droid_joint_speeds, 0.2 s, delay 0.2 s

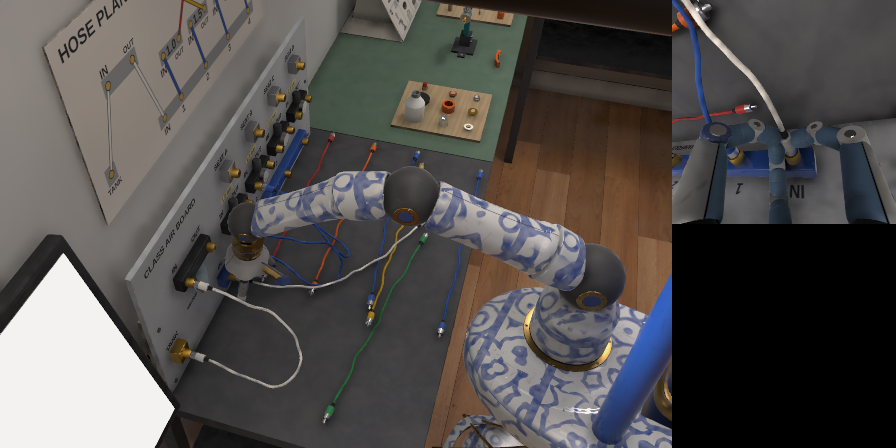R joints -20 61 -5 61 -10 48 -34, 695 153 862, 23 -13 -96, 53 85 1, 7, tips 0 -11 129, 8 11 130, -9 -4 128. Torso joints 552. Base. Camera 29 852 2029, 37 -58 -72, -85 -52 -1

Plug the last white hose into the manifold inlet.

[-0.01, -0.07, -0.01, 0.12, 0.00, -0.05, 0.01, 0.93, 0.000, -0.013, 0.005, 0.018, 0.013, 0.007, -0.016, 0.004, 0.008, 0.000, -0.002, 0.000, 0.00]
